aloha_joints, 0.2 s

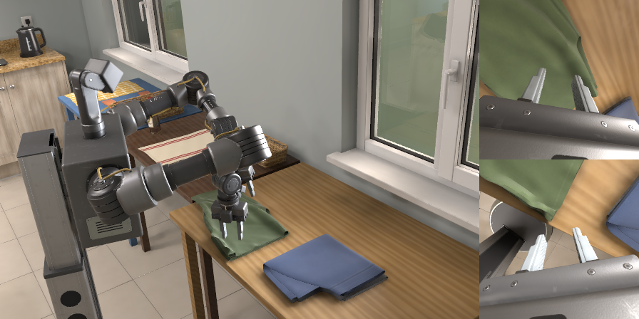R joints 105 7 -119 118 -58 0 -41, 418 -70 873, 2 3 -100, 85 -53 0, 44. L joints 103 20 -117 109 -66 -10 55, 534 165 882, 25 3 -97, 82 -53 19, 44. Torso joints 704. Base. Camera 111 -1494 1836, 22 88 -43, 96 -28 -8
[1.795, 0.349, -2.039, 1.907, -1.158, -0.178, 0.965, 0.40, 1.839, 0.125, -2.069, 2.058, -1.020, 0.006, -0.711, 0.40, 0.704, 0.000, 0.000, 0.000]

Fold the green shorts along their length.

[1.767, 0.226, -2.053, 1.723, -1.159, -0.076, 0.765, 0.40, 1.805, 0.115, -2.075, 1.992, -0.994, 0.028, -0.596, 0.40, 0.706, 0.000, 0.000, 0.000]
